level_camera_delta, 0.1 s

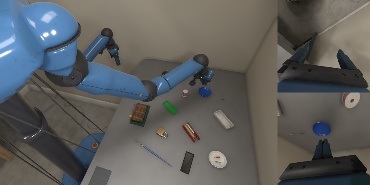R 359 740 705, 37 90 22, -76 16 63, 5. L -213 777 1003, 8 99 9, -50 -4 87, 94. Base. Camera 834, -4 76 65, 100 5 0

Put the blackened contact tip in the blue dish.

R515518496508509497495 L500500500 B500500500
